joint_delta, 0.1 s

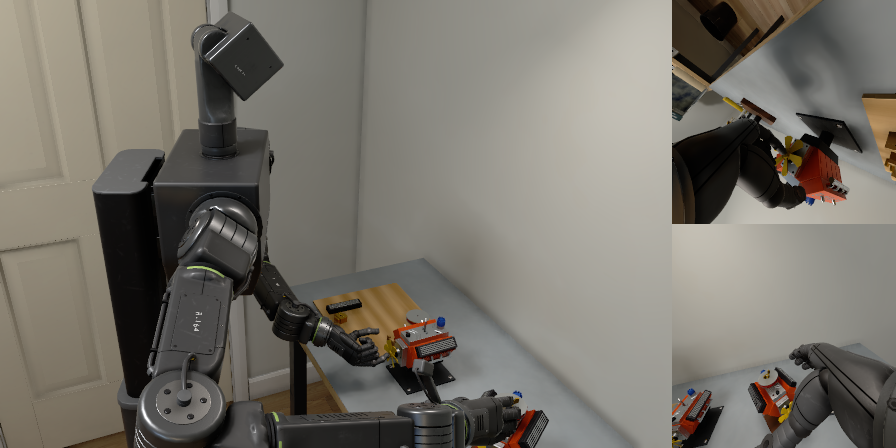R joints -38 79 24 108 134 -35 -1, 448 -328 275, 2 81 -58, 100 -1 1, 81, tips 12 -21 97, 17 101 98, 3 101 98, -11 101 96, -23 96 79. L joints -7 27 -64 115 -67 -54 -30, 360 47 94, 93 36 0, -32 83 45, 30, tips 12 -10 104, 13 -68 105, 5 -36 62, -8 -34 56, -18 -33 50. Torso joints 816. Base. Camera 206 -1035 940, 4 89 -45, 100 -4 2

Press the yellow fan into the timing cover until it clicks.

R507509488498508507496500t499501501i500499500m500500501r500500500l500501499 L516504515493520510500501t500500500i500499500m500500501r500500500l500500500 B500500500
